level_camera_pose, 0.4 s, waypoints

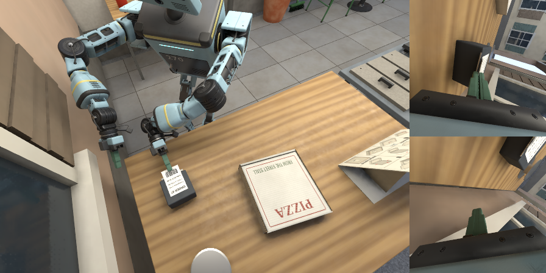R -399 716 301, 16 65 -75, 83 -50 -26, 0. L -185 749 296, 40 36 -84, 16 -93 -32, 1. Base. Camera 835, -4 86 52, 100 4 0
R400679325516565425583450474000 L454687324540536416516407468001 B500500500

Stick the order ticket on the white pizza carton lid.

L453687324539538416517407466000
